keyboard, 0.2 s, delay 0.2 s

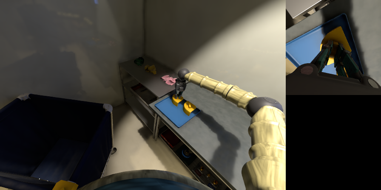R 313 692 756, 0 100 0, 99 0 -10, 15. Base. Head -5 42. Camera 767, 0 67 74, 100 0 0

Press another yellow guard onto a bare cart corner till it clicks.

> a3 r39 q1 l1 x15
